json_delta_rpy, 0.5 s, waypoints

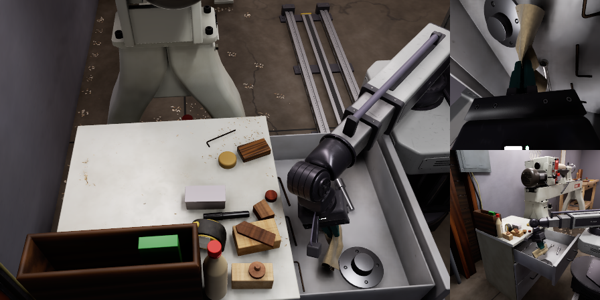R 347 368 551, -42 8 -91, 89 -15 -43, 3. Base. Camera 620 808 1383, -5 -63 -77, -100 7 0

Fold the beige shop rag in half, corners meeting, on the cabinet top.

{"arm": {"position": {"x": 0.1, "y": 0.0, "z": 0.4}, "rotation": {"roll": -0.1, "pitch": 0.4, "yaw": 0.0}, "grip": 0.00}, "base": {"forward": 0.0, "left": 0.3, "turn_left": 0.0}}
